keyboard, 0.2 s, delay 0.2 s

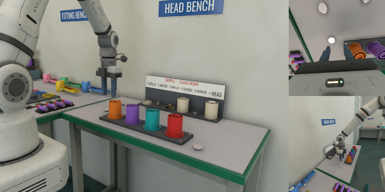R -147 227 948, 0 100 -1, 79 -1 -61, 44. Camera 315, 0 24 97, 100 -2 0

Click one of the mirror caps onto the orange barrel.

> a1 f12 w2
